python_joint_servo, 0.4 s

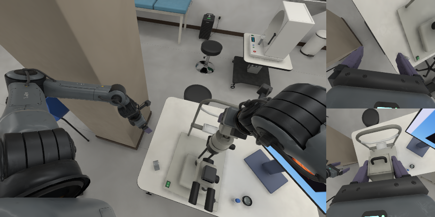R joints 116 5 -102 95 -63 1 -30, 512 106 1290, 38 26 -89, 56 -83 0, 61. L joints -40 75 9 122 -49 -27 -81, 318 411 983, 28 -8 -96, -6 -100 6, 94. Torso joints 599. Base. Camera 199 57 1718, 30 44 -84, 82 -57 0
right.servo_j([2.020, 0.088, -1.778, 1.661, -1.102, 0.026, -0.531])
right.gripper.move(0.061)
left.servo_j([-0.706, 1.306, 0.164, 2.129, -0.859, -0.463, -1.419])
left.gripper.move(0.094)
torso.move(0.599)
base.move(0.000, 0.000, 0.000)

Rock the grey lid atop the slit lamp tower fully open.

right.servo_j([2.000, -0.110, -1.846, 1.271, -1.179, 0.290, -0.718])
right.gripper.move(0.058)
left.servo_j([-0.707, 1.305, 0.164, 2.130, -0.859, -0.463, -1.418])
